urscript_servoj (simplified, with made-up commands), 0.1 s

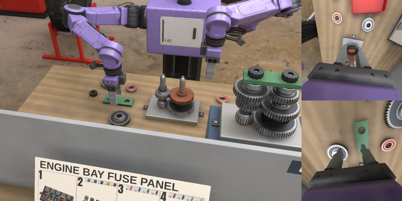R joints 114 52 72 104 -44 -105 -6, 498 -223 866, 1 0 -100, -100 3 -1, 56. L joints 141 35 61 98 -16 -108 -5, 463 141 1007, 1 -1 -100, 100 -2 1, 31. Torso joints 597. Base. Camera 1388 94 1662, -74 -14 -66, -18 98 -1
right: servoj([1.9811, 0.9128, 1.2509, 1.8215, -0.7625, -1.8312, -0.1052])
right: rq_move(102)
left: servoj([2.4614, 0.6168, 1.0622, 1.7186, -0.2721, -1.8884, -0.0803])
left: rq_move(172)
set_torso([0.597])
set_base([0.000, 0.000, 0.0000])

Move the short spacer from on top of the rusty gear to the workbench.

right: servoj([2.0440, 1.0970, 1.2235, 2.0386, -0.7531, -1.8764, -0.0443])
left: servoj([2.4008, 0.7617, 1.0108, 1.8748, -0.4528, -1.7849, -0.1221])
left: rq_move(199)
set_base([0.000, 0.000, 0.0001])
